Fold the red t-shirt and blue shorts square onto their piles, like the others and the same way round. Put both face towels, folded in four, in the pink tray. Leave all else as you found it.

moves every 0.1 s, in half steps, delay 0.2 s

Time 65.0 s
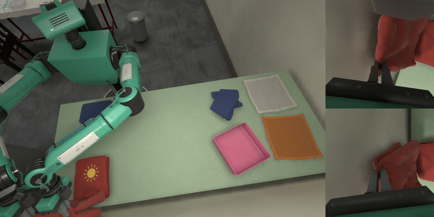C566 R366661209510574434489567574006e297636312 L401662215510574434489567574007e458630319

R504504498 L507504497
R510510492 L513510492
R515520489 L518518488500498500500
R516524491498498499500 L516524491
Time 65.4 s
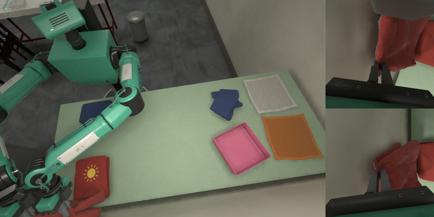C566 R367662209510574434489567573006e297637312 L401662215510574434489567574007e458630319

R507528500 L509528501
R500528510 L500528510497500500500
R498526520 L495526521
R496524527 L496524527
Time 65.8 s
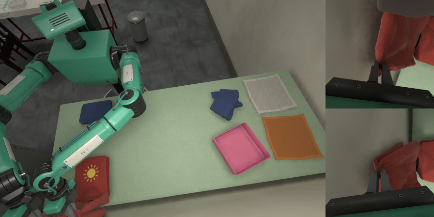C566 R369667207511574434489567573006e299639311 L405667213511575434489567574007e460633319

R495522531e480504501 L497522529
R493518531e478500504 L495518531
R493514534 L495514535e512496504
R495512535 L495510538
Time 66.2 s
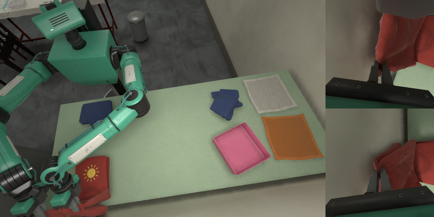C566 R369673212511574434489567573006e294641311 L404673217510574433489567573007e464635319

R495510538 L495510538
R494512537 L496510537
R495514535503500500500 L495512535
R496516534 L493516534
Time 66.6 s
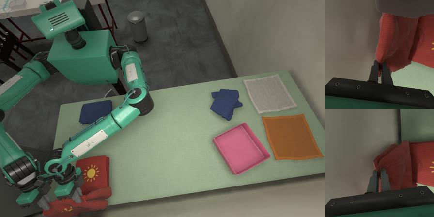C566 R368676219511574433489568573006e288640313 L403676224510574433489567573007e468634321

R495518531 L495520531503500500500
R495522531 L497520529
R495522531 L497520529
R495522531502500501500 L495522531
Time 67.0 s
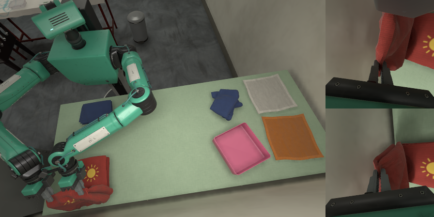C566 R367679225511575434489567574006e283641314 L401680231510574434489567573007e471634321

R497524529 L495524531
R495524528 L497526529e503504500
R495524528 L498524528502498501500
R495524528 L498522528
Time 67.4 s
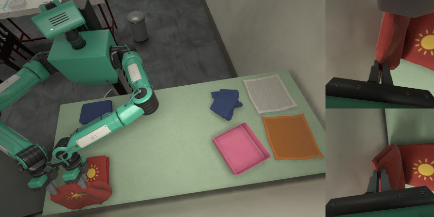C566 R366685231511575435488566574006e279643315 L400685237510575434489566574007e473635322

R496524527503500500500 L496524527
R498524528 L496526527501500498500
R498526528 L495526528
R496526527e490506503 L496524527
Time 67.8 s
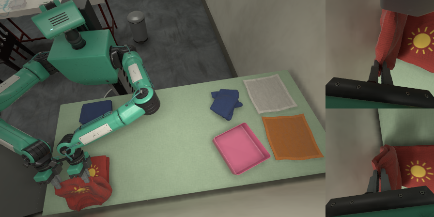C566 R365690237511576435488566575006e276645316 L400690242511575435488566574007e474636322

R496524527 L496524527502502501500
R496524527 L496526527
R496526527502500501500 L496526527
R496526527 L496528527
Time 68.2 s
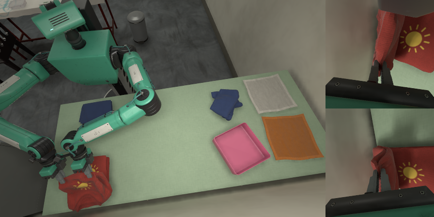C566 R364696242511576436489565575006e274646317 L399696247510576436488565575007e475638322

R497526525 L497524525
R496528527 L497524525e495506497
R496526524 L497524525
R496526527 L496526527
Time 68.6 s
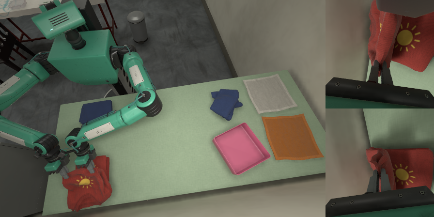C566 R363702247511576436488564576006e272649317 L398702253510576436488565575007e476641321

R497526525 L497528525
R497526525 L497528525
R497526525e496528499 L497526525
R497526525e493542500 L497526525
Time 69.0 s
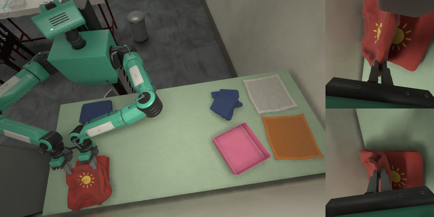C566 R362708252511576436488564576006e269652318 L397708258510576436488565575007e476642321

R497526525e486554502 L496526524
R497526525e489558502 L496526524
R497528525e489560505 L497526525
R497528525e491560506 L497526525500498500500
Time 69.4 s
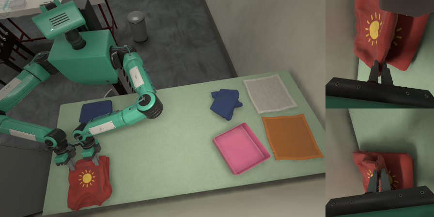C566 R362714257511576436488564576006e267659318 L396714262510576436488565575007e476646320

R497528525e493560507 L496530527
R496524524e494554508 L497526522500500500500
R496520519e495536507 L498520520
R499516516 L499512516
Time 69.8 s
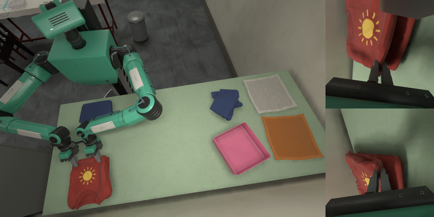C566 R361720262511577437488564576006e265671319 L395720267511576436488565575007e475648319

L499506509
hold
hold
hold
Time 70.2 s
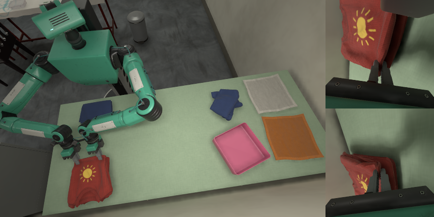C566 R360723264511576436488565575006e264676321 L395723270510576436488565575007e475650319

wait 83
R501490496 L501488496
R502478490503500500500 L501478491502500501500
R504462481504500501500 L503464482
R504452476 L504454476504500501500
R505448472503500502500 L507448473e503472507
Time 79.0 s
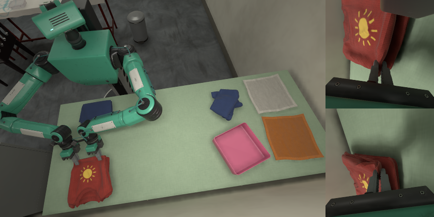C566 R360721263511577437488564576006e264675320 L395722269510577437488564576007e475649319

R503450471504500501500 L505448472504500501500e503472507
R505450469 L505450472e501476506
R505450469503500500500 L505450472504500501500
R506452470504500501500 L506450470
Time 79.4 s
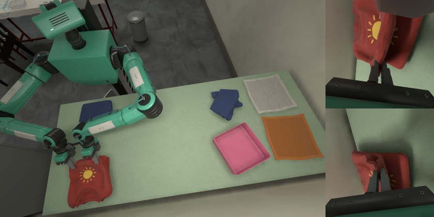C566 R361712257510579440488561578006e267670318 L396712263510579439488562578007e476644321

R506450470504500501500 L506452470504500501500
R507450469503500502500e525470488 L505452469e497494500
R506450467503500502500e525468488 L505450469504500501500e492482501
R506450470504500501500 L506452470504500501500
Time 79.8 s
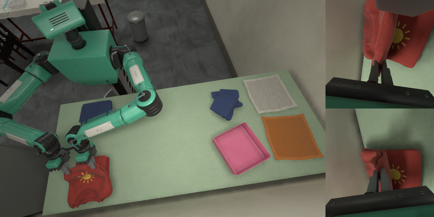C566 R362702250510581442488559580006e270665316 L397702257510581442487559580007e476640322

R505450472 L506448470504500501500
R505450472504500501500 L505450472504500501500
R503448471504502501500 L506450470504500501500
R506448470506500502500 L505450469504500501500
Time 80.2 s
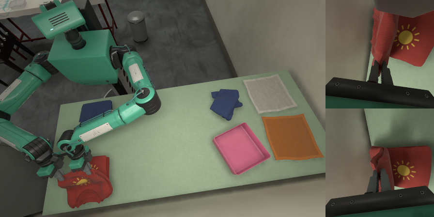C566 R364692244509583445487556582006e275659314 L398692250509583445487556582007e475636322

R507448469506500502500 L505448469506500502500
R506448470506500502500 L505448472506500502500
R504448473504500501500 L506446475506500502500e475482497
R503444478506500499500 L503446478507502500500
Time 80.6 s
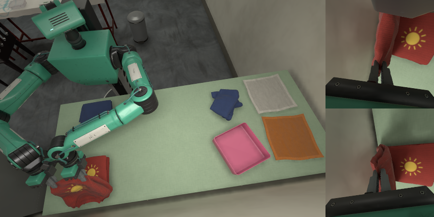C566 R365681237508585449486552584006e282653312 L399682243508585448486553584007e472633322

R503444485507500500500 L501444484507502500500
R502440494506502502500 L502442494507500500500
R500440503508500503500 L500438503506498502500
R497446508509496501500 L499448512509496501500
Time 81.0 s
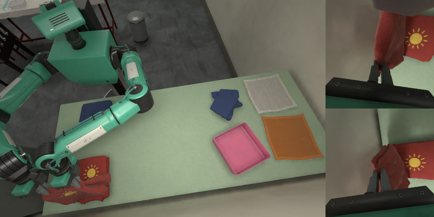C566 R365670231508588453486548587006e289647311 L400671238507588453487548587007e468630322

R495464511509492501500 L493464517509492501500
R482486512509486501500 L479486527509486501500
R472502512508480503500 L468502536509480501500e468488497
R468510511506482502500 L464510538506480502500e469492495
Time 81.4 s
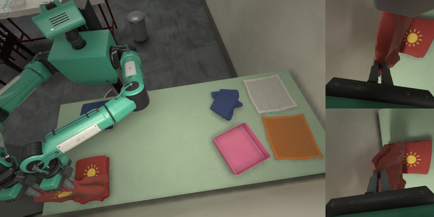C566 R365660232508591459483542589006e293642311 L400660239508591458483542589007e464626322

R475510512504486501500 L468510531504486501500
R487506508 L483506520503492500500
hold
R500498503
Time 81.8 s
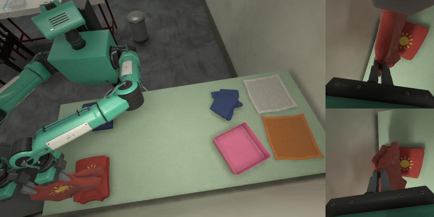C566 R359662234512593464472538588006e288643312 L393662246512592464472538588007e459624322

hold
hold
hold
hold
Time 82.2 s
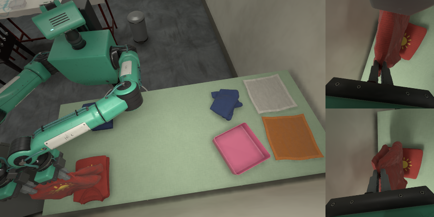C566 R359662234512593465471537588006e287644312 L392662246513593465470538588007e458624322

R500498503500498500500 L500498503
hold
hold
hold
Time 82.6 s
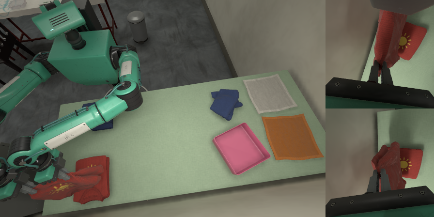C566 R359662234512593465471537588006e287644312 L392662246512593465471538588007e458624322

hold
hold
hold
hold
